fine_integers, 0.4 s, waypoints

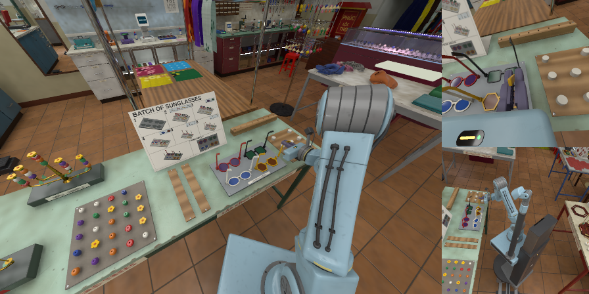R 570 39 134, 70 67 -24, 69 -72 1, 3. Base. Head 15 46. Camera 18 205 613, 67 18 -72, 26 -97 0
57037,3912,13410,-20086,-8157,-15792,295,0,0,0,2583,8019

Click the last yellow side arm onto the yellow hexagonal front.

56623,3905,13276,-20079,-8189,-15755,0,-5,-2,-2,2556,8021
